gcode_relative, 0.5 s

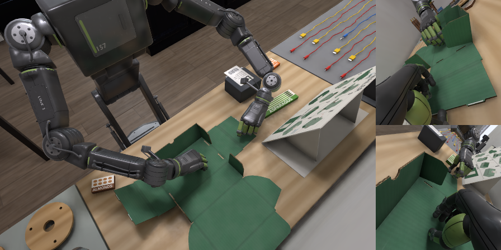R 479 7 21, -1 17 -99, -4 99 17, 20, tips 16 29 124, 21 64 126, 4 64 125, -12 65 122, -28 67 109. L 486 259 7, 8 -29 -95, -26 92 -30, 31, tips 16 -15 107, 16 -78 107, 6 -44 75, -10 -40 66, -21 -39 59. Base. Camera 819 -171 807, -52 28 -81, 60 80 -10

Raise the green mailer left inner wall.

T1 G91 G1 X0.0 Y0.0 Z0.0 A0.0 B0.0 C0.0 S25.2
T2 G91 G1 X0.6 Y-3.6 Z26.8 A-7.4 B-1.9 C1.9 S29.5
T2 M100 (thumb) 0.4 -0.9 0.0
